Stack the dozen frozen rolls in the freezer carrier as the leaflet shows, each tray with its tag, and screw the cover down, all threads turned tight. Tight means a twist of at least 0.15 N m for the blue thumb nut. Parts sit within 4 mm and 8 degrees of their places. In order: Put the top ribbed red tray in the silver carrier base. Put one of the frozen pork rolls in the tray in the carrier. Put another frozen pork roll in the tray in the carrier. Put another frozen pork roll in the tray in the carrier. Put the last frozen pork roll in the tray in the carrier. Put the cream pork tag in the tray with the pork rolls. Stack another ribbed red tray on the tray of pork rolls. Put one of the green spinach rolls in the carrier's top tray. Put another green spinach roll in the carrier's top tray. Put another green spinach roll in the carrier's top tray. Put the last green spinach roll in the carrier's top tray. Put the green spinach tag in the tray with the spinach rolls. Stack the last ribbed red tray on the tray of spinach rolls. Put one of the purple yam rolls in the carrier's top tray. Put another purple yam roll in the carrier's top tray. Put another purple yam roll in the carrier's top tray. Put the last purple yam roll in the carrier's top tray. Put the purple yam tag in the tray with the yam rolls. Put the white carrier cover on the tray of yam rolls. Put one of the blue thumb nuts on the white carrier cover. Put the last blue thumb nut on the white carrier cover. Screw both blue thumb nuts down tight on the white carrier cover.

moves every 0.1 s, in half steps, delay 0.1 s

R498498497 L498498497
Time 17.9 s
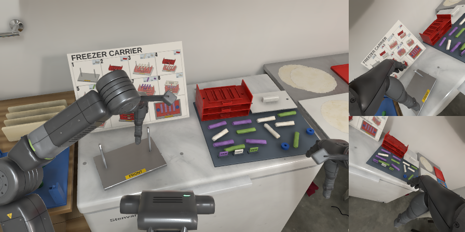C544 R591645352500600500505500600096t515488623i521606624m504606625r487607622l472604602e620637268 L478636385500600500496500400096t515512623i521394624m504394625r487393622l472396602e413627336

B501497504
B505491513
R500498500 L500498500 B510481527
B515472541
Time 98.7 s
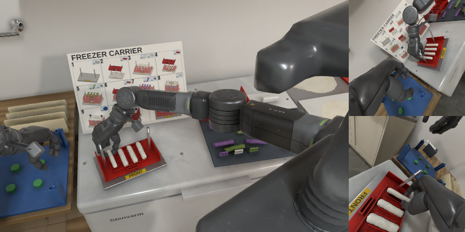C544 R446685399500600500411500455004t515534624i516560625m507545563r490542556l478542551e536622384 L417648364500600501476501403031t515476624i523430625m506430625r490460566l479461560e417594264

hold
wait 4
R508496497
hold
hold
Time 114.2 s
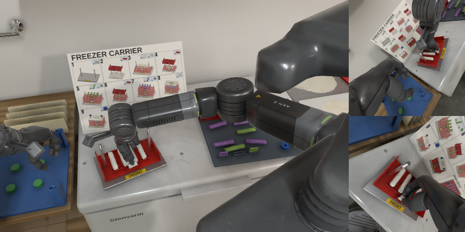C544 R465683390527593475458534584000t515540624i524554625m506554625r490542556l478542551e542618390 L417648364500600500476501403031t515476624i523430625m506430625r490460566l479461560e417594264

R501498497507500507500
R506498494513502513500
R511500495518504519500
R513502491524502525500
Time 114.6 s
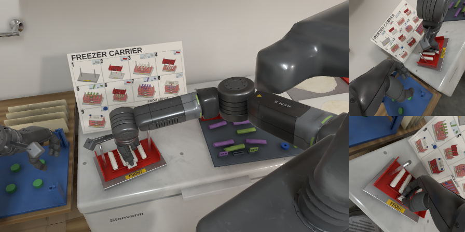C544 R465683389522596481457527586000t515540624i523554625m506554625r490542556l478542551e543618391 L417648364500600500476501403031t515476624i523430625m506430625r490460566l479461560e417594264

R513504491525502527500
R512504489525502527500
R513506491524502525500
R510504493517500518500
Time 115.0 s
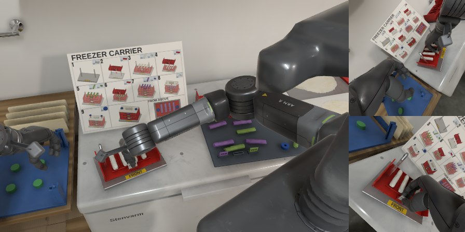C544 R466684388504600498456504590000t515540624i523554625m506554625r490542556l478542551e549620394 L418648364500600501476501403031t515476624i523430625m506430625r490460566l479461560e417594264

R507502496
hold
hold
hold
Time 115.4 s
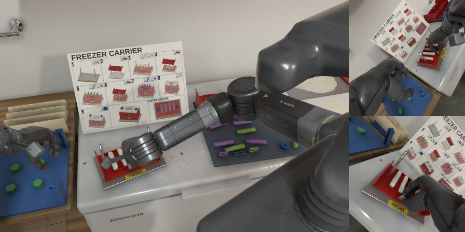C544 R467685388498600503456496589000t515540624i524554625m506554625r490542556l478542551e551621395 L417648364500600500476501403031t515476624i523430625m506430625r490460566l479461560e417594264

Rt501508498i499496499m499495498
Rt500501500i500499500m500499500
Rt500499500i500501500m500501500
Rt500499500i500502500m500502500
Rt500499500i500503500m500502500
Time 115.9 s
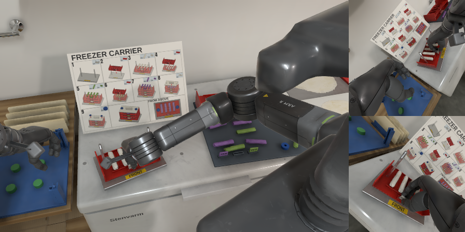C544 R467685388498600503456496589001t515538625i524555625m506555626r490542556l478542551e551621395 L417648364500600500476501403031t515476624i523430625m506430625r490460566l479461560e417594264

Rt500498500i500503500m500503500
Rt500496500i500503500m500503500
Rt500497500i500501500
hold
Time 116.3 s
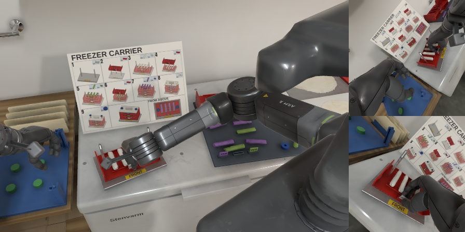C544 R467685388498600503456497590007t515536625i524558625m506558625r490542556l478542551e551621395 L417648364500600500476501403031t515476624i523430625m506430625r490460566l479461560e417594264

hold
R502496499
R503496498
R503492498i500501500m500501500r500499502l500499501
R504488499t500499500r500497503l501498505
R503478501m500501500r500499506l500498503e497484502
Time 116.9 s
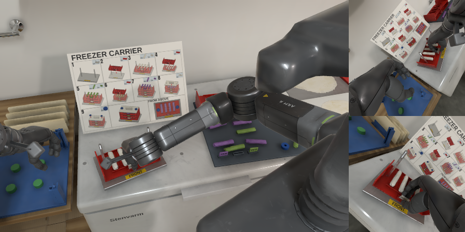C544 R467685388498600503456497590009t515535625i524559625m506559625r490542556l478542551e551621395 L417648364500600500476501403031t515476624i523430625m506430625r490460566l479461560e417594264

R502464499i500501500r500499504l501498506e496476505
R502460499r500500503
R503472498r500500502l501499504
Rr500500502
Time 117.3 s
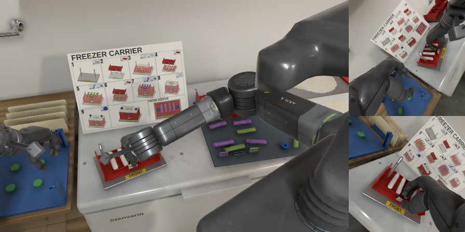C544 R467679387498600503455497589011t515534625i524560625m506560625r490540562l479539557e551617396 L417648364500600500476500403031t515476624i523430625m506430625r490460566l479461560e417594264

Rr500500502
Rr500500502l500500501
Rr500500502
hold
hold
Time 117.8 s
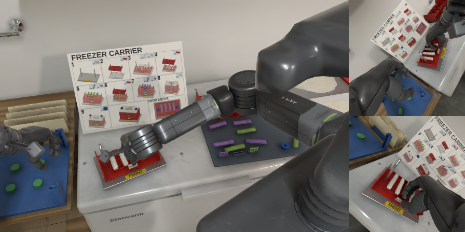C544 R467678388498600503456497590011t515534624i524560625m506560625r490540566l479539560e551617397 L417648364500600500476501403031t515476624i523430625m506430625r490460566l479461560e417594264

hold
R504498499
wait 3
Rt500499500i500501501
Rt500491502i500511503m499495495
Rt499476503i498527503m499484479
Rt500463500i496537499m499483463
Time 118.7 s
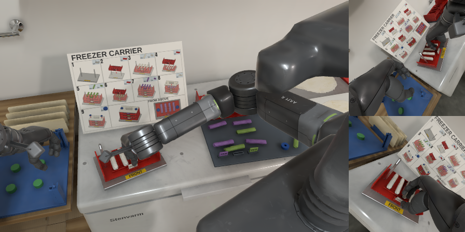C544 R467678387498600503456497590017t515530626i524566627m506557623r490540566l479539560e551617397 L417648364500600500476501403031t515476624i523430625m506430625r490460566l479461560e417594264

Rt500463497i493534496m501490457
Ri494521495m501498473
Rt500487497i495509497m501500488
Rm500501495
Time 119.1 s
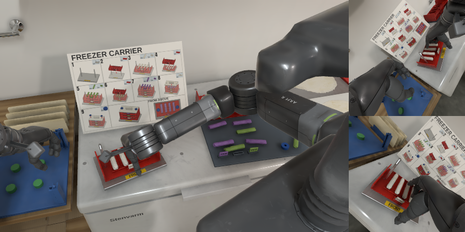C544 R467678387498600503456497590068t515491624i517604625m506543578r490540566l479539560e551617397 L417648364500600500476501403031t515476624i523430625m506430625r490460566l479461560e417594264

hold
hold
R504470502t500504501i500495500
R508442504500498500500t500510502i500490501
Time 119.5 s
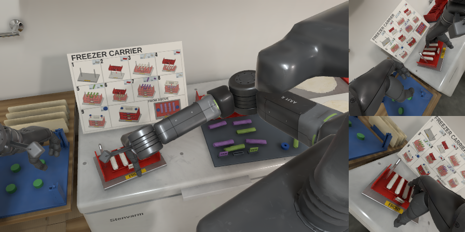C544 R467678387498600503456497590071t515488623i515603625m506544574r490540566l479539560e551617397 L417648364500600500476501403031t515476624i523430625m506430625r490460566l479461560e417594264

R521420517500492500500t500512501i500489500
R538420532500484500500t500512500e552450535
R555432550500478500500t500510495i500493491e579452543
R567450561497472499500t500511489i500489484e601464543
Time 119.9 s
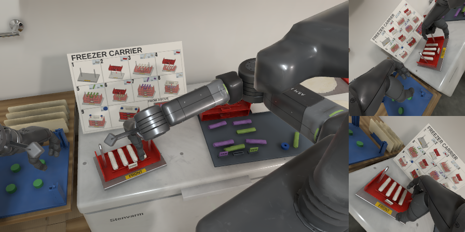C544 R472663392498600503449496586050t515502624i515590625m506544574r490540566l479539560e556610401 L417648364500600501476501403031t515476624i523430625m506430625r490460566l479461560e417594264

R577476569497468499500t501512483i501489483e614480537
R579488572500464500500t501510486i501490489
R582502573500464500500t501511491i502490496
R582508573499464498500t500511497i501490500
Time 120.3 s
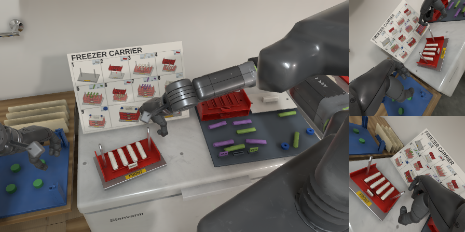C544 R486659406498600502431497572029t516516608i516576608m506544574r490540566l479539560e578604408 L418648364500600500476501403031t515476624i523430625m506430625r490460566l479461560e417594264

R582510573499466498500t501511499i501489500
R583510574499464498500t501509500i500495500e605494495
R582510573500464500500i501495500e590490490
R581510574500464500500t500504500e585490487
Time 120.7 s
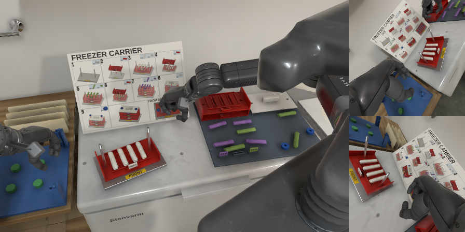C544 R502661420499600501416499554011t517528606i517565608m506544574r490540566l479539560e600604409 L418648364500600500476501403031t515476624i523430625m506430625r490460566l479461560e417594264

R581512574500466500500t499495499i500497499
R581512574500466500500t500499499i501495498m500500498r500501498l500501498
R582512573500464500500t501501500i500499500m501500500r500500501l501500500
R582512573499462498500t500501500i500499500r500500501
